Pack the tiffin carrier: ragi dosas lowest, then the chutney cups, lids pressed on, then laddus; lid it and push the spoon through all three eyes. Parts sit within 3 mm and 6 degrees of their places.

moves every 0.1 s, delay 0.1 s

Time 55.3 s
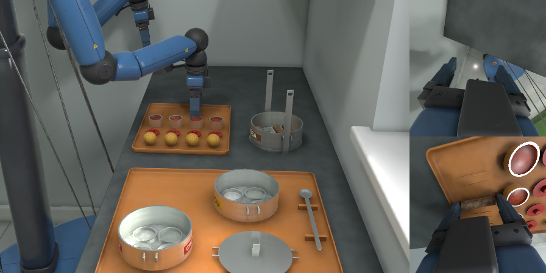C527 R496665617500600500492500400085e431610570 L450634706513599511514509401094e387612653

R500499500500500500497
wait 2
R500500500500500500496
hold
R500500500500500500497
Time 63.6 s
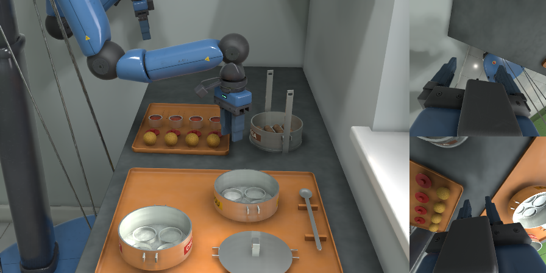C527 R518648539501600500559500419035e440600552 L449626706513599511514509401094e387604653

R470499457500487500500
R470499458499487501500
R471499458499487501500
R471499457499487500500
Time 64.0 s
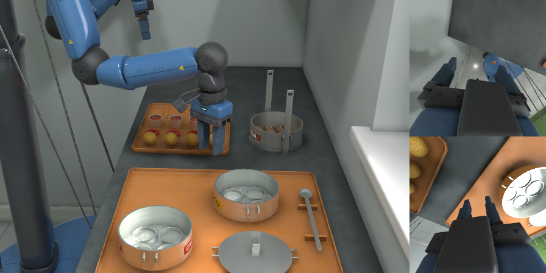C527 R505647520500600501574500433035e431603549 L449626706513599511514509401094e387604653

R470499457499487500500
R470499457499487500500
R470499457500487500500
R471499457500487501500
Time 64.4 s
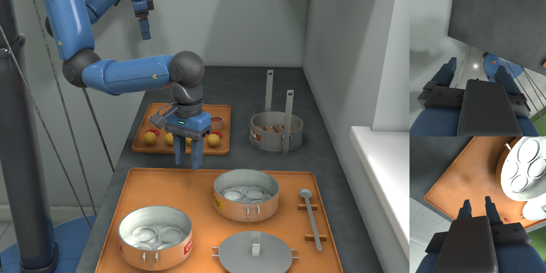C527 R491647501501600500586499449035e427603546 L449626706513599511514509401094e387604653

R471499457499487501500
R471499458499487500500
R471498457499487500500
R470498457499487501500
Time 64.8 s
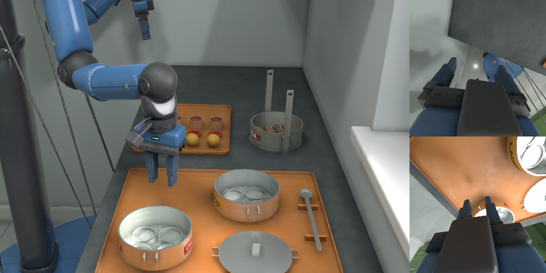C527 R478647482501600500594499467035e426603541 L449626706513599511514509401094e387604653

R470498457499487500500
R472499459500488500500
R474500462500489501500
R481503472499491501500
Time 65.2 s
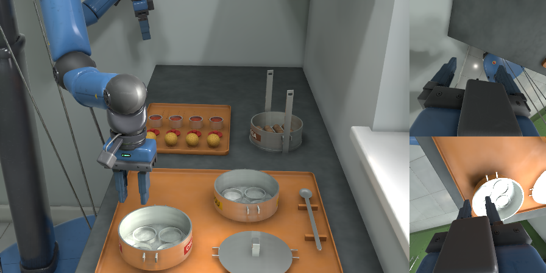C527 R465646464501600501599499486035e426601532 L449626706513599511514509401094e387604653

R490508486499495500500
R496508495499498500500
hold
hold
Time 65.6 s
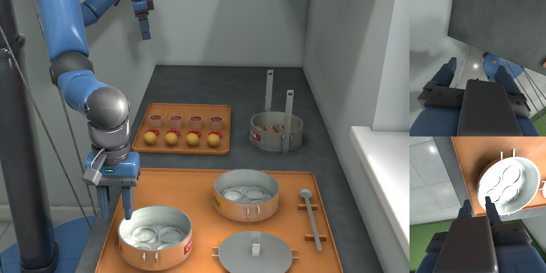C527 R459649455500600500600500495035e425599528 L449626705513598511514509401094e387604653

R501500500500500500500
R500500500
hold
hold
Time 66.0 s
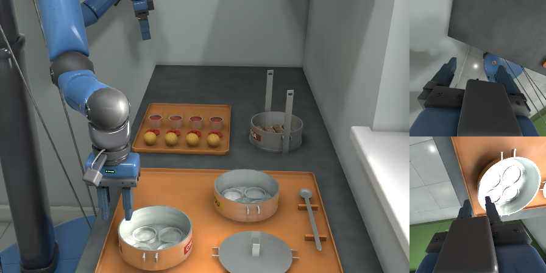C527 R459649455500600500600500495035e425599528 L449626706513599511514509401094e387604653

R500501500
R501506500
R501512500500499500500
R501520500
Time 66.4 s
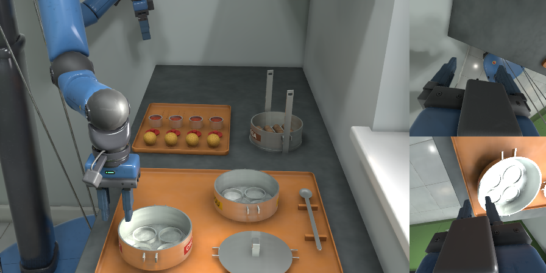C527 R459650455500600500600500495035e425599528 L449626706513599511514509401094e387604653

R501524500
R501520500
R500513500
hold
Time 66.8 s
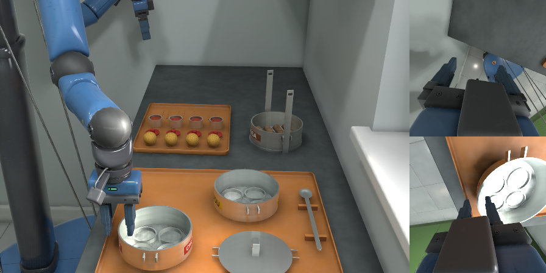C527 R459659455500600500600500496035e426599528 L449626706513599511514509401094e387604653

hold
R500500500500500500465
hold
hold
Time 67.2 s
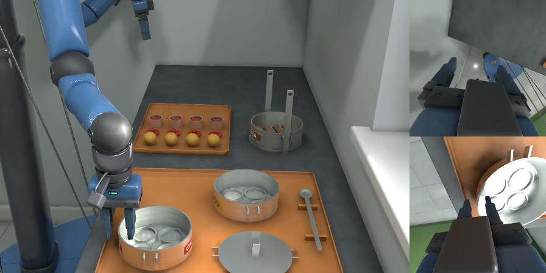C527 R459661455500600500600500496035e426599528 L449626706513599511514509401094e387604653

hold
hold
hold
hold
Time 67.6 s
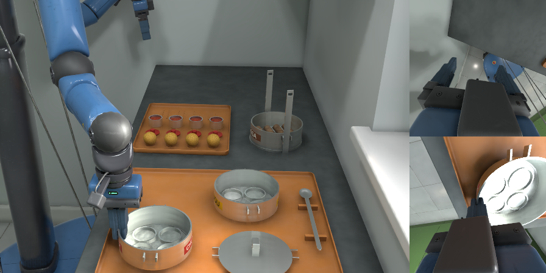C527 R459661455500600500600500496004e426599528 L449626706513599511514509401094e387604653

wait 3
R500491500
R501480502500500499500
R505469510500499498500
R509464522500498498500
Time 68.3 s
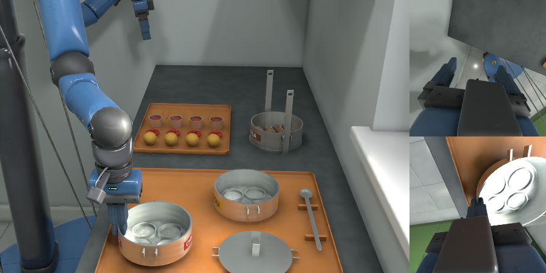C527 R460657456500600500600500496004e425599528 L450626705513599511514509401094e387604653

R514472535500498497500
R519484546500498496500
R521490550500497496500
R521491549501497496500
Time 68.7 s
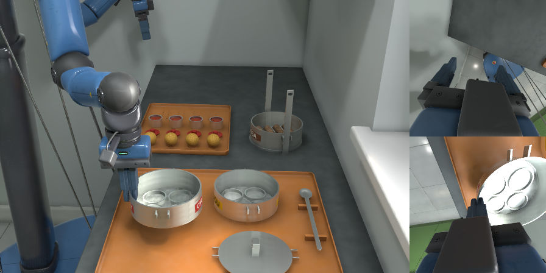C527 R466645470504600499600496499004e423602538 L449626706513598511514509401094e387604653

R521491549501498496500
R521491549501498496500
R521490549501497496500
R521490549501497496500
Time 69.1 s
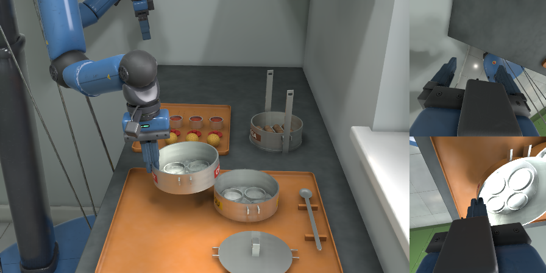C527 R475641492509600500600491503004e419604549 L450626706513598511514509401094e387604653

R521490550501497496500
R521491550501498496500
R521491549501498496500
R521490549501497496500
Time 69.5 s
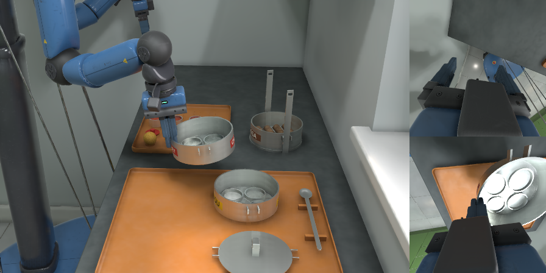C527 R485637513514599501599486507004e414605555 L449626706513599511514509401094e387604653

R521490550501497496500
R521490550501497495500
R522490549501497495500
R522490549501498496500
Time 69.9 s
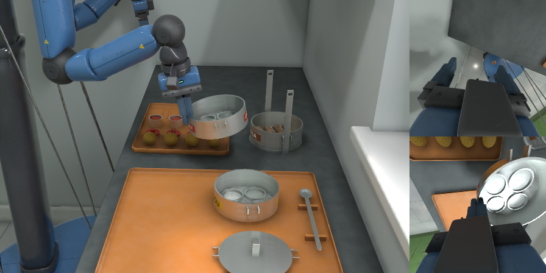C527 R494633535519598502597481512004e411605556 L449626706513599511514509401094e387604653

R522490550501498496500
R523491549502497496500
R528491544502497496500
R535492538501497496500
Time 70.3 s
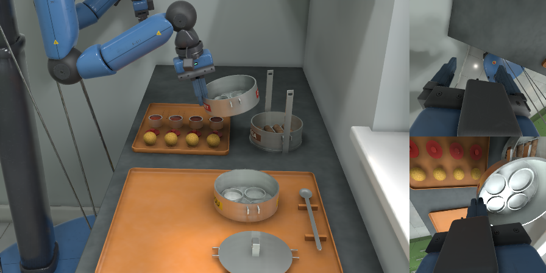C527 R503629557524597503596476515004e416605556 L449626706513598511514509401094e387604653

R542495527501497495500
R543498516501498496500
R534499509501499497500
R522499504501499498500
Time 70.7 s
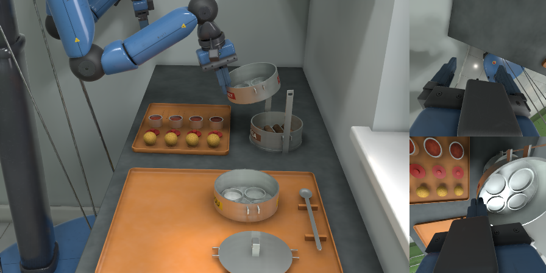C527 R520628569528596505594471519004e430603558 L450626706513599511514509401094e387604653

R510498501
R502498500
R499499500500500498500
hold
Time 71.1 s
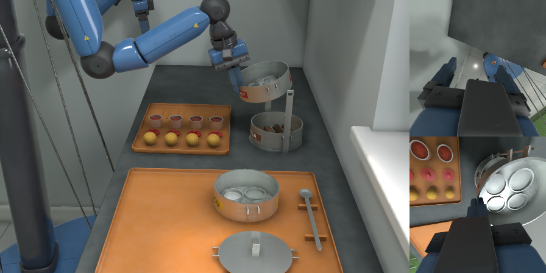C527 R526627570530595506593470519004e435602559 L450626706513599511514509401094e387604653

hold
hold
R508501501
R515503503
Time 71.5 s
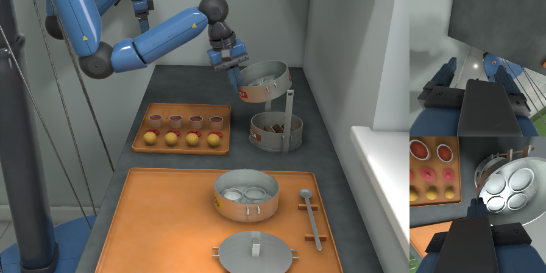C527 R526628570531595506593469519004e434602559 L449626706513599511514509401094e387604653

R520503504
R523502504
R521500504500500500500
R515498504499500502500
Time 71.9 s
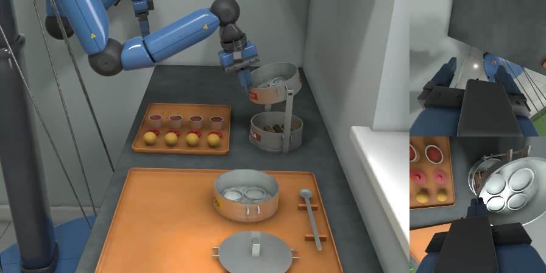C527 R534629572530595506593469519004e442600560 L449626706513599511514509401094e387604653

R507495502499500505500
R501494500498500508500
R500494500498500510500
R499494500498500510500
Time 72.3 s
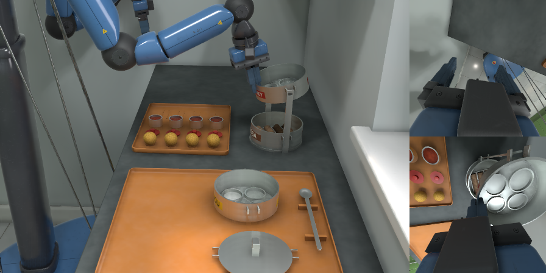C527 R538628572522597504595478520004e450597561 L449626706513598511514509401094e387604653

R499495500498500510500
R499497500498500510500
R499498500498500508500
R499500500498500505500
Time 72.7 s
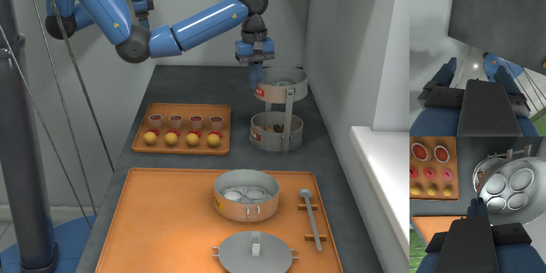C527 R537626572506600501598494520004e459592562 L450626706513599511514509401094e387604653

R499500500
hold
hold
hold
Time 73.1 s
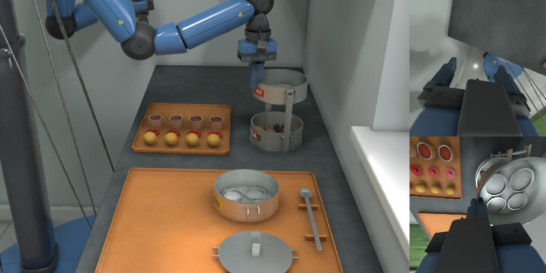C527 R537627572501600500598499521004e461591563 L450626706513599511514509401094e387604653

hold
R499506500
R499514500
R499523500
R500528499
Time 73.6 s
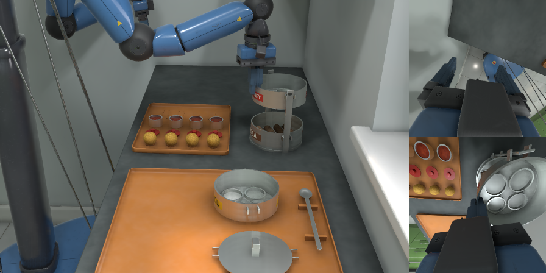C527 R537631572501600500598500521004e460591562 L450626706513599511514509401094e387604653

R500531499
R500530500
R500522501
R500513500
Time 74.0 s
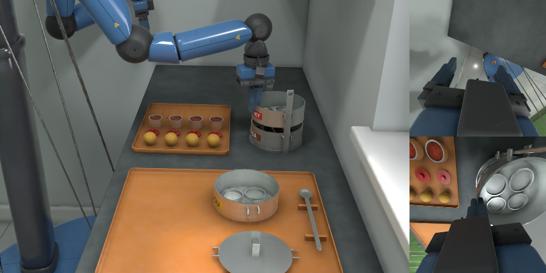C527 R537645572500600500598500521004e458593562 L450626706513599511514509401094e387604653

R500508500
R499505500500501500512
hold
hold
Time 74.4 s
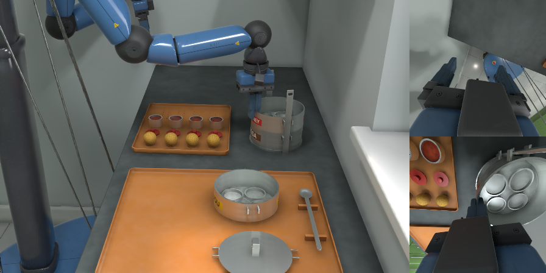C527 R537648572500600500598500520004e457593562 L449626706513599511514509401094e387604653

R500501500500500500500
hold
R500499500
hold
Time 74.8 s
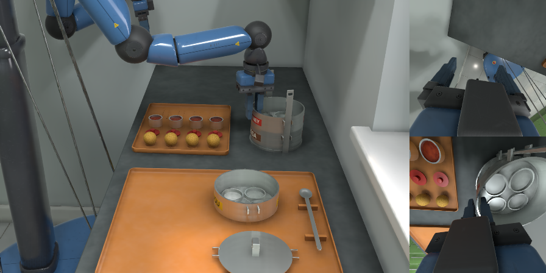C527 R537648572500600500598500520016e457593562 L449626706513599511514509401094e387604653

hold
hold
R500492500
R500482500500499500500
R500470500499494500500
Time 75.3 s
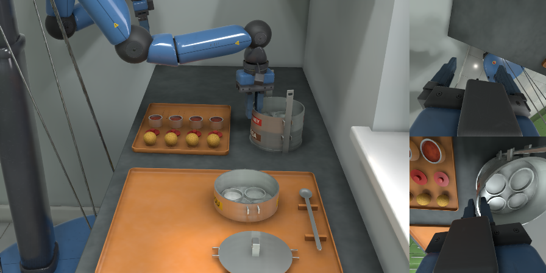C527 R537647572500600500598500520016e457593562 L449626706513599511514509401094e387604653

R499463500498489500500
R497471502498485499500
R493486505498483499540
R488501510497483499500
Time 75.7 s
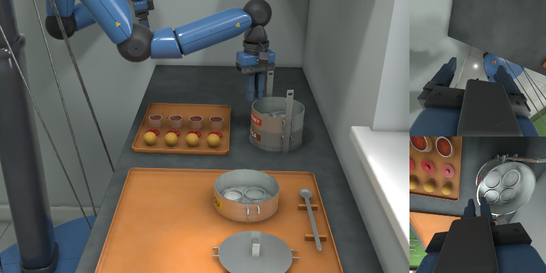C527 R536634572502600498594499534016e458592563 L449626706513599511514509401094e387604653

R485510514497483499500
R483514516497483499500
R482514516498483498500
R482514516498483498500
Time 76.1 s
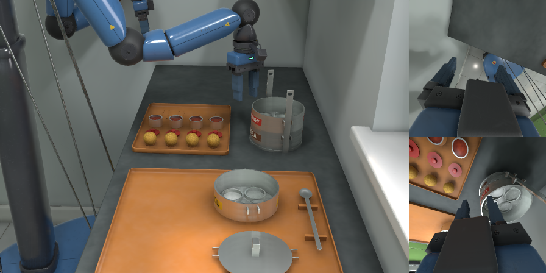C527 R530636578504600494582500558050e452595565 L449626706513599511514509401094e387604653

R482515516498482498500
R483515516498482498500
R483515516498483498500
R483514516499483498500
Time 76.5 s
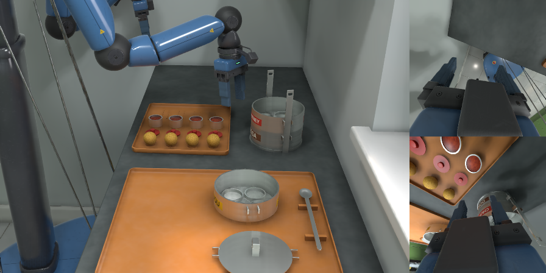C527 R523643585509599493563500578056e442599566 L449626706513599511514509401094e387604653

R483514516499483498500
R484514516499484498500
R486514514499486498500
R491513508500490498500
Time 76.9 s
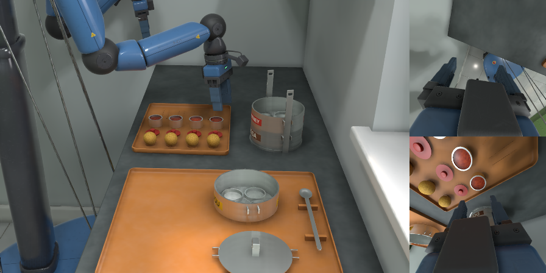C527 R515649593514599493541500591056e434602566 L449626706513599511514509401094e387604653

R496512503500495499500
R499508501
hold
hold
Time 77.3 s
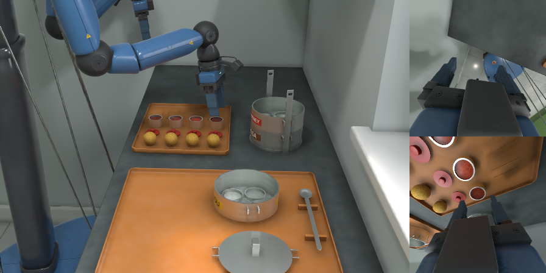C527 R513654595517598494532500595056e431603565 L449626706513598511514509401094e387604653

hold
hold
R499505501
R499511501
R499517501500499500500
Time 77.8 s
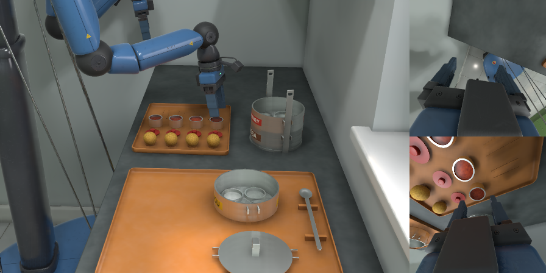C527 R513655595517598494532500595056e431603565 L449626706513599511514509401094e387604653

R500519501
R500516500
R500510500
R500505500
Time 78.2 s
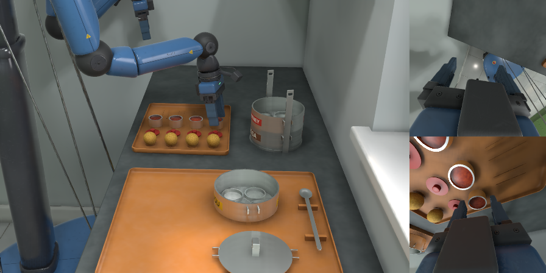C527 R513663595517598494531500595056e431603565 L449626706513599511514509401094e387604653

hold
hold
R500499500500500500483
hold
hold
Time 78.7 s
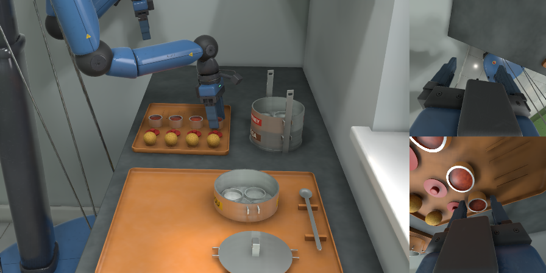C527 R513664595517598494531500595056e431603565 L449626706513599511514509401094e387604653

hold
hold
R500500500500500500496
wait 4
R500491500
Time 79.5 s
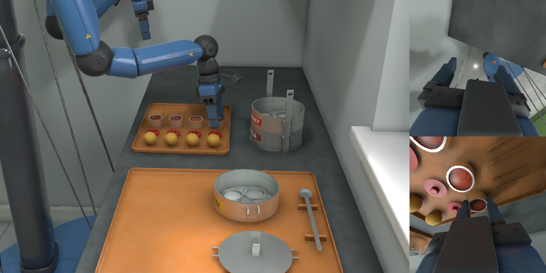C527 R513664595517598494531500595041e431603565 L449626706513599511514509401094e387604653

R500480499500501500500
R503466496500502500500
R508455492500503500500
R516453486500505501500
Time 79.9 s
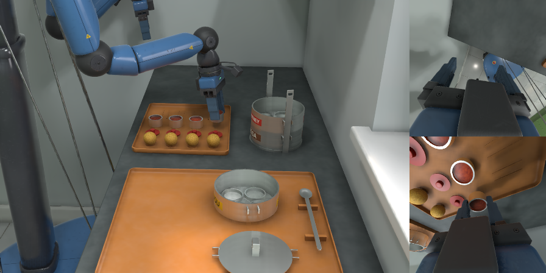C527 R513656595517598494532500595041e431603565 L449626706513599511514509401094e387604653

R524457480500506501500
R533467478500507500500
R540478477500507500500
R546488478499506500500
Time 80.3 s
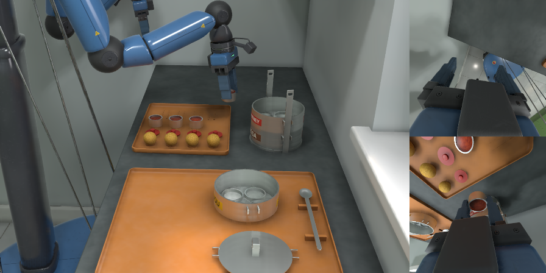C527 R523637587516599494541499591041e441600566 L449626706513598511514509401094e387604653

R549495480499505500500
R550499481500505499500
R549500482500506499500
R547500482500506499500
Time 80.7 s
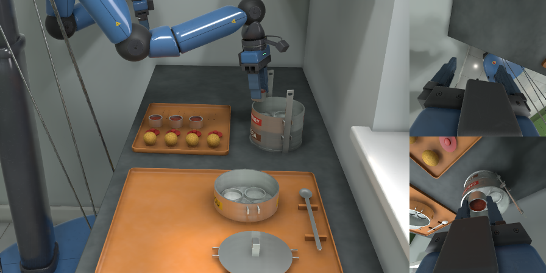C527 R544634577515599492548500588041e459591566 L450626706513599511514509401094e387604653

R542500484500504499500
R529503489500503499500
R515506495
R506505498
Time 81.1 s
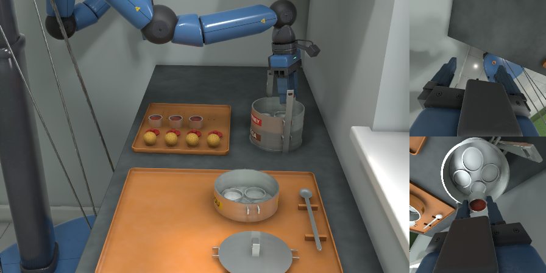C527 R562635570514599491554500584041e474580565 L450626706513599511514509401094e387604653

hold
hold
hold
hold
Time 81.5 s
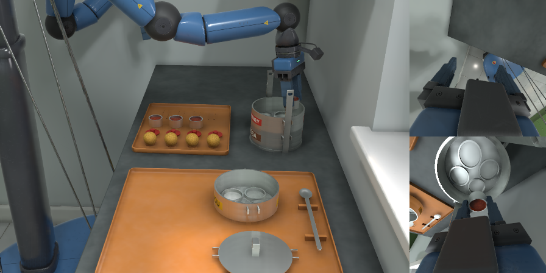C527 R563636570515598491555500584041e476579565 L449626706513599511514509401094e387604653

R499509501
R499518501
R499524501500501500500
R500526500
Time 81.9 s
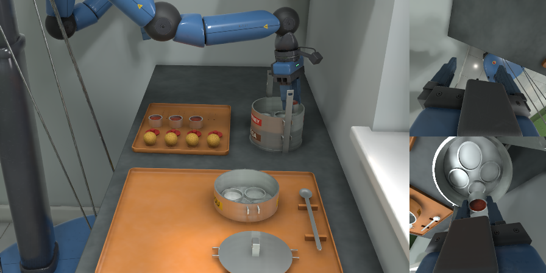C527 R563641570514599491555500584041e476579565 L449626706513599511514509401094e387604653

R500522500
R499514500500500500510
R499506500500500500505
hold
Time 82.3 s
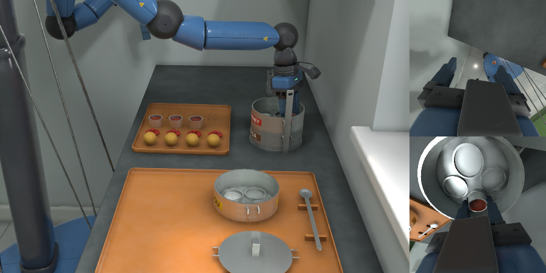C527 R563650570514599491555500583041e477577565 L450626706513599511514509401094e387604653

hold
hold
hold
hold
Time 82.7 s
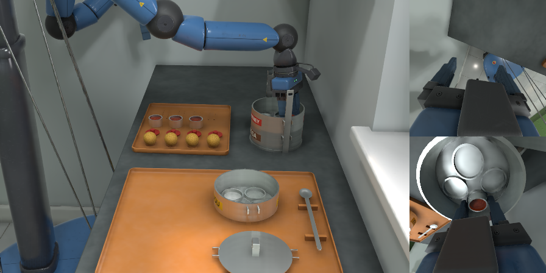C527 R563650570514599491555500583046e477577565 L449626706513599511514509401094e387604653

hold
hold
R500491500
R500480500
R500466500
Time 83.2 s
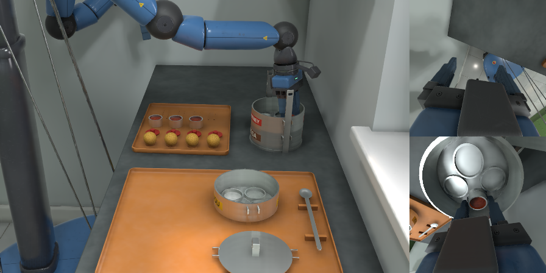C527 R563649570514599491555500583046e477578565 L450626706513599511514509401094e387604653

R496457501501500502510
R482466505502500503500
R466483510503500504500
R454499513503500505500
